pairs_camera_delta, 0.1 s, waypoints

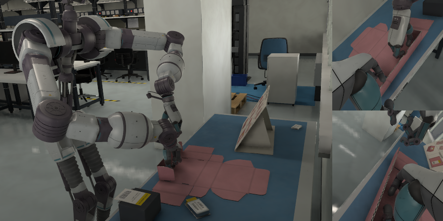R 30 274 1426, 3 97 24, 40 -23 89, 13, tips 24 35 133, 26 81 135, 9 55 92. L 17 122 1586, -16 88 45, -66 -44 61, 30, tips 24 -23 134, 24 -93 136, 9 -54 93. Base. Camera 714, -6 -95 -30

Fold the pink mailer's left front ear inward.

R: position x=-7 y=+27 z=+12 rotation rx=-0.1 ry=+0.3 rz=-0.1 thumb thumb_x=+0 thumb_y=+1 thumb_z=+0 index index_x=+1 index_y=+0 index_z=-1 middle middle_x=+0 middle_y=+0 middle_z=+0 | L: position x=-19 y=-14 z=+28 rotation rx=+3.2 ry=-21.5 rz=-4.9 grip=+2 thumb thumb_x=+1 thumb_y=+0 thumb_z=+0 index index_x=+0 index_y=+0 index_z=+0 middle middle_x=+0 middle_y=+0 middle_z=+1 | base forward=+0 left=+0 turn_left=+0.0
